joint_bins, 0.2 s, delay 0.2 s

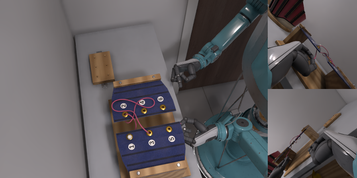R joints -23 27 -18 99 7 28 96, 351 -156 813, 45 89 0, 89 -45 1, 0, tips 21 44 80, 18 47 124, 6 44 74. L joints 34 21 -97 91 109 79 24, 426 1 840, 68 -73 6, -73 -69 1, 0, tips 17 -40 105, 20 -48 106, 7 -44 69. Torso joints 303. Base. Camera 636 326 1674, -11 -51 -85, -97 25 -3

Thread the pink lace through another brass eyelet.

128 128 128 128 128 128 128 0 128 128 128 128 128 128 128 128 128 134 134 130 156 129 130 112 1 128 128 128 128 128 128 128 128 127 128 128 128 128
